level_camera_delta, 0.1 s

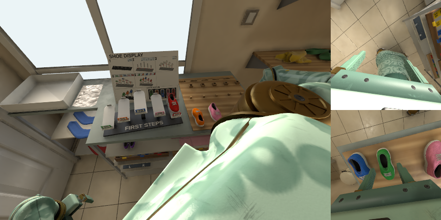R 459 510 453, 0 100 1, -99 0 -11, 60. L -354 641 5, 0 100 0, 65 0 76, 110. Base. Head -50 49. Camera 1409, 0 76 65, 100 0 0

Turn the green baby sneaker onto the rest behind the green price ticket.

R501504500 L500500500 B500500500
